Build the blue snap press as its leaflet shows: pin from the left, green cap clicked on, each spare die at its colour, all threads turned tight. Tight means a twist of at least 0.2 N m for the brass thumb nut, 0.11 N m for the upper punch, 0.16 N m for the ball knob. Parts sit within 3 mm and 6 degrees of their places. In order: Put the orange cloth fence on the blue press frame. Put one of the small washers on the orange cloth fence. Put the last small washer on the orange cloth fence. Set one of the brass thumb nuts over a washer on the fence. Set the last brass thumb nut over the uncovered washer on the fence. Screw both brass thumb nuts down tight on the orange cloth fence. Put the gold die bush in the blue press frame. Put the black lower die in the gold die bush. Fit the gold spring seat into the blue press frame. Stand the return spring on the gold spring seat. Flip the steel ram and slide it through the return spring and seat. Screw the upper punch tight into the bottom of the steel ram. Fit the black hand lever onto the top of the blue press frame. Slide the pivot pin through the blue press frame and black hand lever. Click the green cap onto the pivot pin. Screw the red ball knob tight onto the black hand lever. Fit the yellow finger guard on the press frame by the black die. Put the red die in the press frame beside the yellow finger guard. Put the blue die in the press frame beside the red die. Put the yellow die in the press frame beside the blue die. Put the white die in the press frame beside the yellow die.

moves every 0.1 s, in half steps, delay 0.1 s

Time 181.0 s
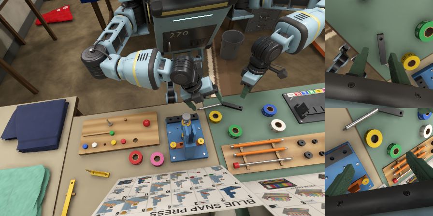C557 R531647341551586496585449486100e429607368 L574665362497600492440492420039e641593404

R456458465535554472500 L465562493516456496500e448522448
R456458465537552471500 L472544495509472498500e465516468
R456456463539550469500 L486526498504486499500e480514482
R454454465541548470500 Le493506494
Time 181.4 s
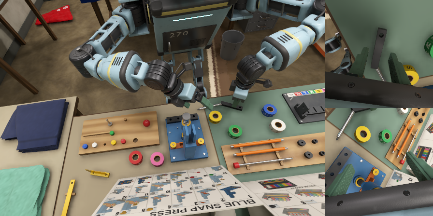C557 R521638333567574495558444441100e417609373 L568676361500600500460500408039e632596396

R452454464543544470500
R450452462546542469500
R448450461548540467500
R445448458550538468500
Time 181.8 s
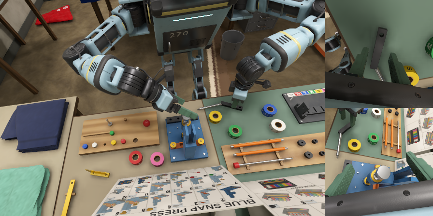C557 R510627325581559494522461410100e409611378 L568676361500600500461500408039e632597396

R440444455552534470500
R438444454551532472500
R446450461540524476500e487490511
R458462470528516483500e495492503
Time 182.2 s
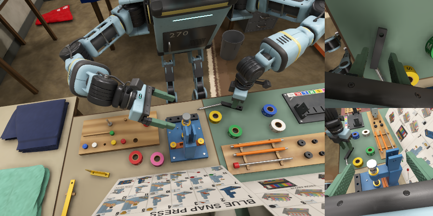C557 R497615316590544493495495400100e405611381 L568676360500600500460500408039e632596396

R478478484515508492500e501494498
R495494495505502497500
hold
R500500500
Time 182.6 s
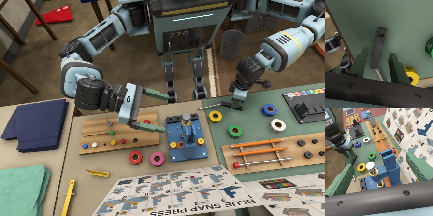C557 R494612313591540493491502400100e405610381 L568676361500600500460500408039e632596396

L500504500
L500520500498498499500
L499538502
L499544504
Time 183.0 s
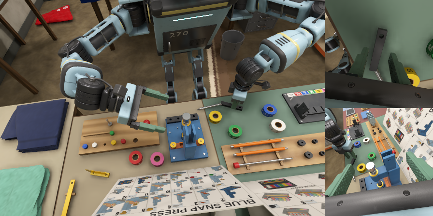C557 R494612314591540492491501400100e405610381 L568680361500600500461500408039e632599395

L500538500
L500524500
L500508500
hold
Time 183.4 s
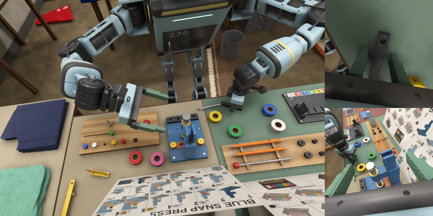C557 R494612314591540492491501400100e405610381 L568685361500600499461500408039e632602394

L500500500500500500470
hold
hold
hold
hold
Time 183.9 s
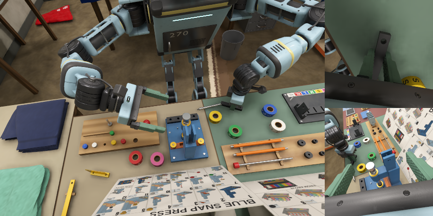C557 R494612314591540492491501400100e405610381 L568685361500600500461500408018e632602394

hold
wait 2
L500472500
L495442496499502504500
L476416483498512516500e513466514
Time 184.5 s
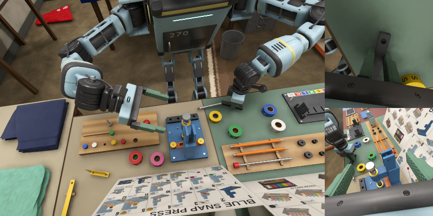C557 R494612313591540492491501400100e405610381 L568679360499600499461499408017e632599395

L455406467496524530500e513472514
L438404452491532541500e508488508
L430410446487536548500e505504504
L426416445480538552500
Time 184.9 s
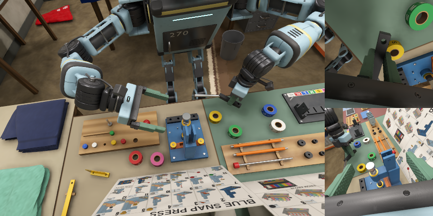C557 R494612313591540492491501400100e405610381 L556660351472596496444480420017e634596397

L426418445475538553500
L429424448471538552500
L428428445469536552500
L426430443466532551500
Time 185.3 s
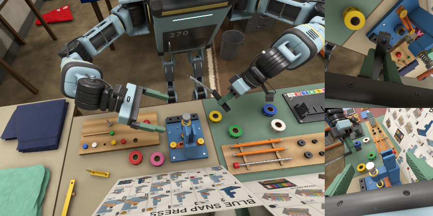C557 R494612314591540492491501400100e405610381 L540643339436576492439443445017e632604395

L425428442463528552500
L423428440459526551500
L420430435458522549500
L419434432461516545500
